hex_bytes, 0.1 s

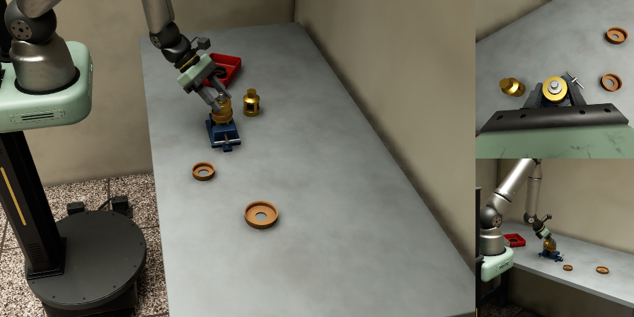R -47 726 1100, 63 72 -29, -42 0 -91, 48. Camera 833, 0 64 77, 100 0 0

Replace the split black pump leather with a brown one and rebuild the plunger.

7EA802818800800800A8C
